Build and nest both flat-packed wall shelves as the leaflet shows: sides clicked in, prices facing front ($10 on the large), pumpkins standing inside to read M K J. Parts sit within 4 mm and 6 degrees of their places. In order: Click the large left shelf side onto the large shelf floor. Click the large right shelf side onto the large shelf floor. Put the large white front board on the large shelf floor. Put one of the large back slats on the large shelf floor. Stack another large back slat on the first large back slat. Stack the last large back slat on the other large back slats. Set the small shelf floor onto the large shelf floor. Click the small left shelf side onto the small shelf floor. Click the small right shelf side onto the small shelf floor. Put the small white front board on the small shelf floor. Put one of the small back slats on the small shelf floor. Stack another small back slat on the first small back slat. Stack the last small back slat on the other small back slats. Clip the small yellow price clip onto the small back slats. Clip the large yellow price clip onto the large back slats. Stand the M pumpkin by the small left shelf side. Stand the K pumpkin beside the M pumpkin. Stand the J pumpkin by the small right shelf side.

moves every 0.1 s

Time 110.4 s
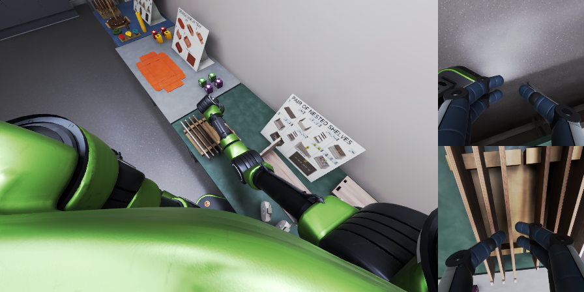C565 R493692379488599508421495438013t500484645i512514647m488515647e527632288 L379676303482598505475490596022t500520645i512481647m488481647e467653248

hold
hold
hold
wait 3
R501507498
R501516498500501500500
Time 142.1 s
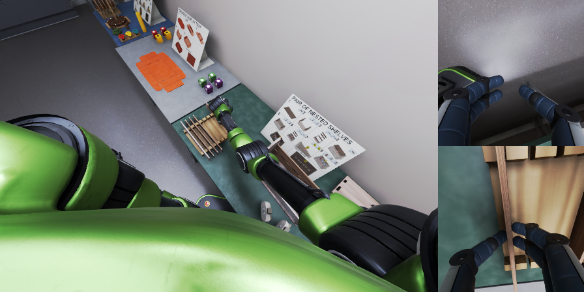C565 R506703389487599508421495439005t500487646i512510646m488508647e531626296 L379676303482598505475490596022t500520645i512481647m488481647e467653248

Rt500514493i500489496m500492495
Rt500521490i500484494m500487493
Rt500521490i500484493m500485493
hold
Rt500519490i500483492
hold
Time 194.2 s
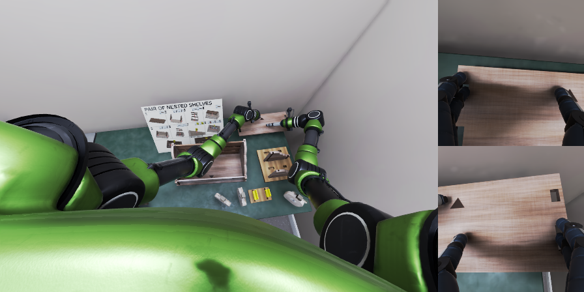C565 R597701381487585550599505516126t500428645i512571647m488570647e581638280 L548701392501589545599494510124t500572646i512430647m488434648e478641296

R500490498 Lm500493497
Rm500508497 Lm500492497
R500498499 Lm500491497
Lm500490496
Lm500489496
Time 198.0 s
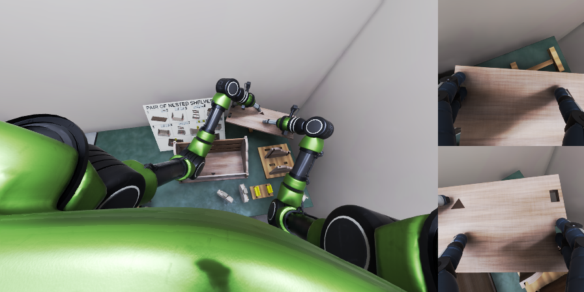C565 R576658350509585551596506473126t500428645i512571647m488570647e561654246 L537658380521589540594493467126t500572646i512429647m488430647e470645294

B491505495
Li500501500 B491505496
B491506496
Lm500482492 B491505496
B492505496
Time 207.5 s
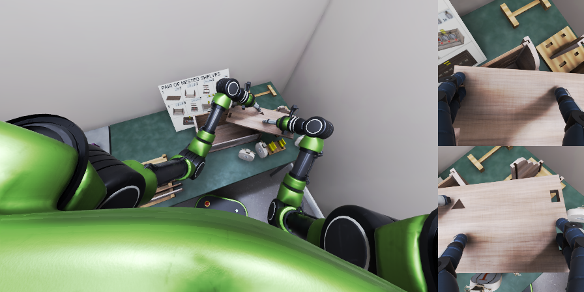C565 R576658351509585551596506473126t500428645i512571647m488571646e561654247 L537658380521589540594493467126t500572646i512429646m488429647e470645295

B499501500
hold
Rm500522489 B498502499
B496502498
B494503497
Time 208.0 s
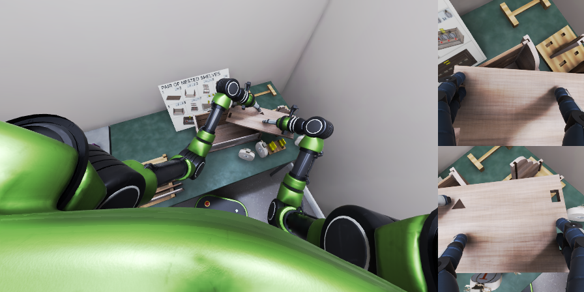C565 R575658350509585551596506473126t500428645i512571647m488571646e561654246 L537658380521589540594493467126t500572646i512429646m488429647e470645294

Lm500478490 B494503497
B493504497
B492505496
B491505496
Lm500478488 B491505496
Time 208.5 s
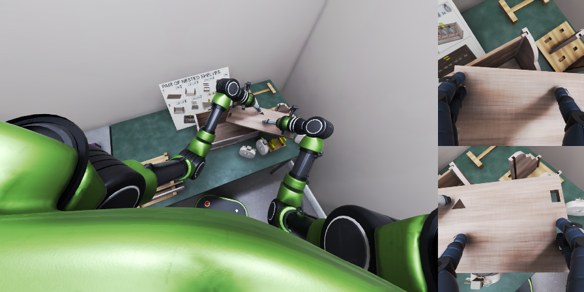C565 R575658350509585551596506473126t500428645i512571647m488571647e561654246 L537658380521589540594493467126t500572646i512429646m488429648e470645294

B491505496
L496499501 B491506495
B491505496
B492505496
B492504496
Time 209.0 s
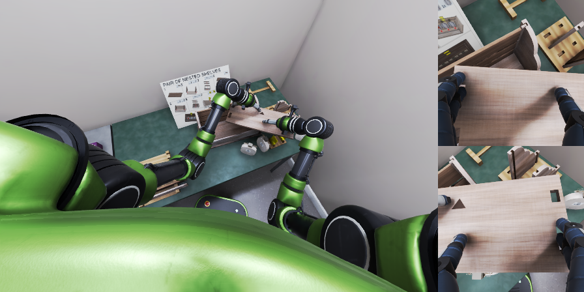C565 R576658351509585551596506473126t500428645i512571647m488571647e561654247 L537658380521589540594493467126t500572646i512429646m488429647e470645295

Lm500478488 B493504497
Rm500522490 B494503498
B495503498
B496502498
B498502498
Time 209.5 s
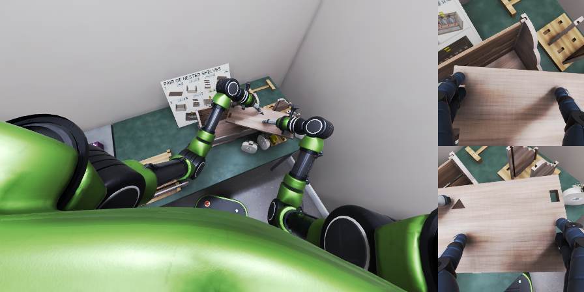C565 R576658351509585551596506473126t500428645i512571647m488571648e561654247 L537658380521589540594493467126t500572646i512428646m488429646e470645295

Li500501501
Rm500523488
Lm500479490 B498501500
Rm500523487 Li500502501 B497502499
B495502498
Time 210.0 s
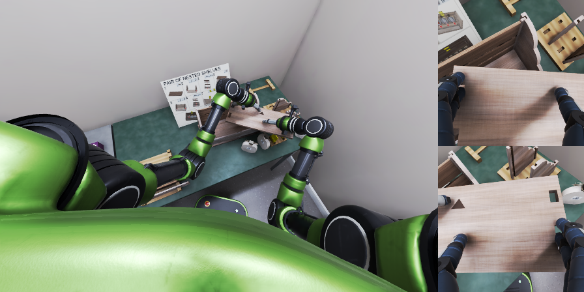C565 R575658350509585551596506473126t500428645i512571647m488570648e561654246 L537658380521589540594493467126t500572646i512428647m488428646e469645294

B495503497
B493504497
Rm500524488 Li500502500m500479490 B493504497
B492504497
Li500502500m500479490 B492505496
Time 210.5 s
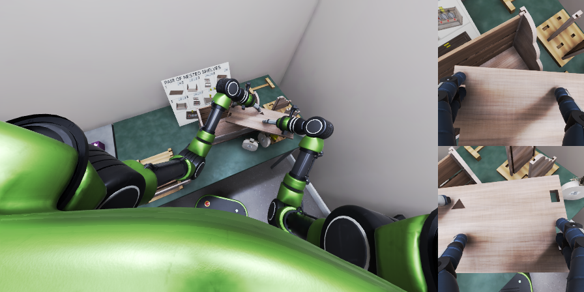C565 R576658350509585551596506473126t500428645i512571647m488571647e561654247 L537658380521589540594493467126t500572646i512429647m488429647e470645294

B491505495
B491505495
B491505496
B491505496
Lm500479489 B491505496
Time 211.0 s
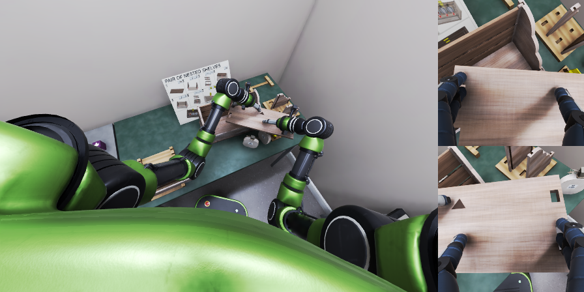C565 R576658350509585551596506473126t500428645i512571647m488571647e561654247 L537658380521589540594493467126t500572646i512430647m488429647e470645295

B492505496
Li500499500 B493504497
B494504497
B495503498
B496502498
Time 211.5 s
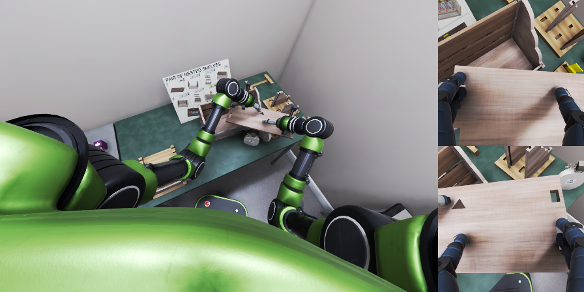C565 R576658351509585551596506473126t500428645i512571647m488571646e561654247 L537658380521589540594493467126t500572646i512429647m488429647e470645295

B497501499
hold
B499501500
Li500499500 B499501499
Lm500478489 B498502498
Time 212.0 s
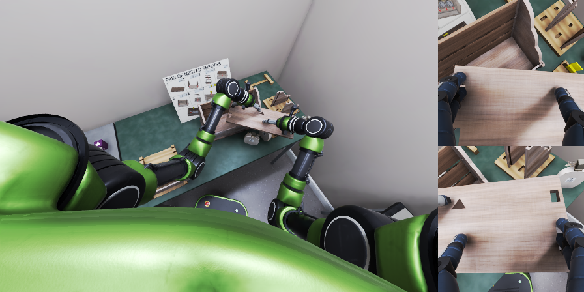C565 R575658351509585551596506473126t500428645i512571647m488571646e561654247 L537658380521589540594493467126t500572646i512429647m488429647e470645294

B496502498
B494503498
B493503497
B493504497
B492505496
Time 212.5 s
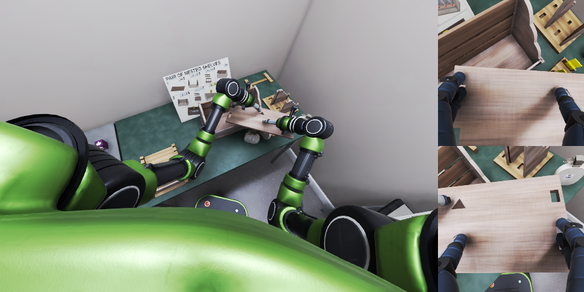C565 R575658350509585551596506473126t500428645i512571647m488571646e561654247 L537658380521589540594493467126t500572646i512428647m488429647e470645295

B492505496
B491505496
Li500501500 B491505496
B491505496
B491505496
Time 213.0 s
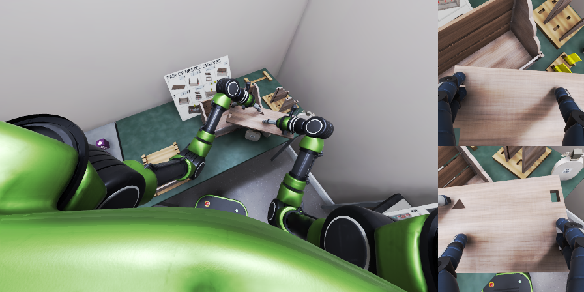C565 R576658350509585551596506473126t500428645i512571647m488571646e561654247 L537658380521589540594493467126t500572646i512429647m488429647e470645294

B492505496
B492505496
B493504497
B494503497
B495503497
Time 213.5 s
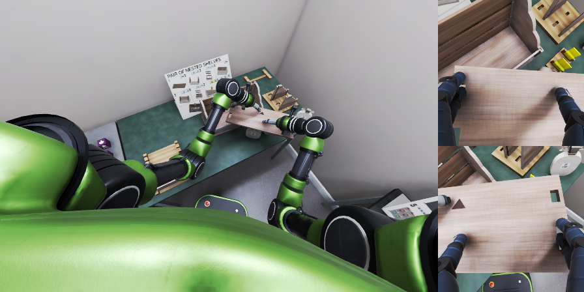C565 R576658351509585551596506473126t500428645i512571647m488571646e562654247 L537658380521589540594493467126t500572646i512429646m488429647e470645295

B496502498
B498501499
Lm500477489
B499501500
hold
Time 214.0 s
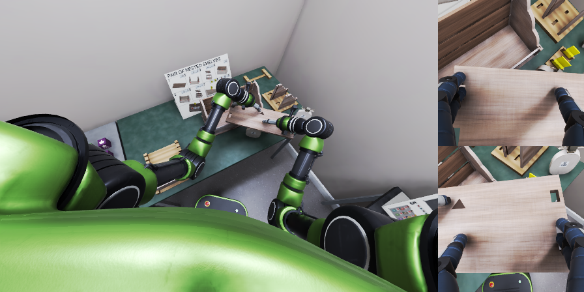C565 R575658351509585551596506473126t500428645i512571647m488571647e561654247 L537658380521589540594493467126t500572646i512429646m488429647e470645294

Lm500478489 B498501499
B497502498
B496503498
B495503498
B494503498
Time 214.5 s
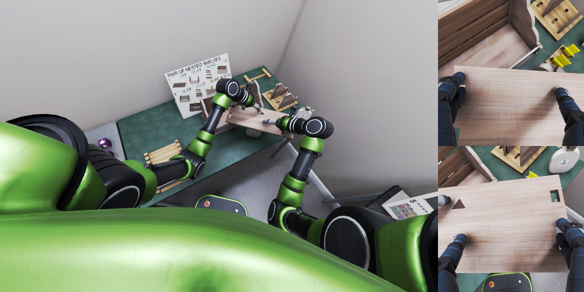C565 R575658350509585551596506473126t500428645i512571647m488571647e561654246 L537658380521589540594493467126t500572646i512429647m488429647e470645294

B494503497
B493504496
B492505496
B491505496
B490505496
